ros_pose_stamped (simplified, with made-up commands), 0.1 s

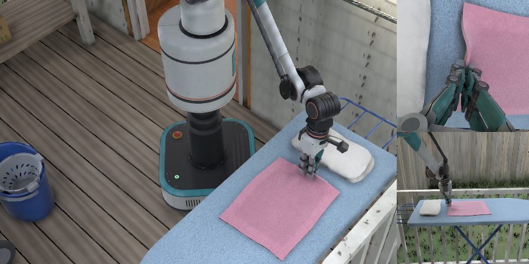R 333 -671 923, -10 -9 -99, -70 -70 14, 3. Camera 83 -1708 2304, -4 66 -75, 100 -1 -7
pose: {position: {x: 0.3326, y: -0.6710, z: 0.9231}, orientation: {x: 0.923, y: -0.380, z: -0.028, w: 0.062}}
gripper: {position: 0.0030}

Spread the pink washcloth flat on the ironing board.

pose: {position: {x: 0.3324, y: -0.6711, z: 0.9233}, orientation: {x: 0.922, y: -0.380, z: -0.025, w: 0.065}}
gripper: {position: 0.0352}
